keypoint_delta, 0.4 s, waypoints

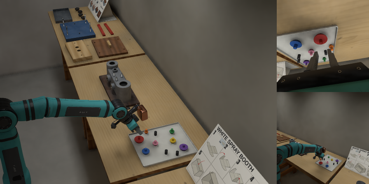R 1 1265 1396, 48 85 22, -41 0 91, 30. Camera 2167, 0 58 81, 100 0 0

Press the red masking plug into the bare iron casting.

R500544499
